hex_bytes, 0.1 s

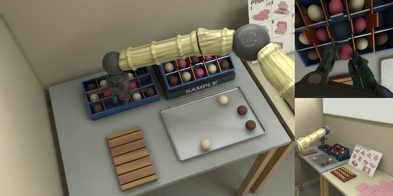R -178 1159 754, 0 100 0, 98 0 -20, 38. Base. Camera 2100, -5 84 54, 100 6 0

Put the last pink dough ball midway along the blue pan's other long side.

8017FB83F800800800A92800800800
